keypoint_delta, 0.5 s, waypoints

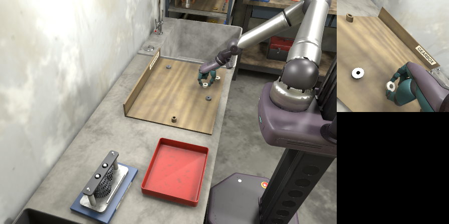R 200 806 1083, 0 100 0, -100 0 9, 12, tips 15 28 124, 15 65 125, 6 44 70, -9 40 62, -20 39 56. Base. Camera 1697, 1 68 73, 100 -1 0

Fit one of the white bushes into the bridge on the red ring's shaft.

R500466500488500501512500499t501511498i501490497m500500495r499501496l500501496 B500500500
